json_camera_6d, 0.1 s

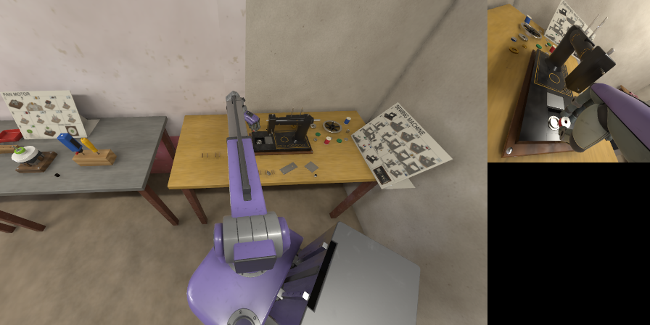R 67 -211 1110, 11 66 74, 89 26 -37, 12, tips 14 33 122, 24 61 122, 6 60 123, -8 29 64, -17 31 56. Base. Head -55 53. Camera 1669, 0 -60 -80
{"arm": {"position": [0.067, -0.211, 1.110], "rotation": [0.438, -0.705, 0.558, 0.892, 0.264, -0.367], "gripper": 0.012, "thumb": [0.014, 0.033, 0.122], "index": [0.024, 0.061, 0.122], "middle": [0.006, 0.060, 0.123], "ring": [-0.008, 0.029, 0.064], "little": [-0.017, 0.031, 0.056]}, "base": [0.000, 0.000, 0.000], "head": [-0.963, 0.926]}

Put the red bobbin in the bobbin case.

{"arm": {"position": [0.097, -0.174, 1.116], "rotation": [0.594, -0.643, 0.484, 0.803, 0.437, -0.404], "gripper": 0.000, "thumb": [0.014, 0.042, 0.119], "index": [0.024, 0.058, 0.122], "middle": [0.006, 0.056, 0.121], "ring": [-0.009, 0.029, 0.064], "little": [-0.016, 0.031, 0.057]}, "base": [0.000, 0.000, 0.000], "head": [-0.963, 0.926]}
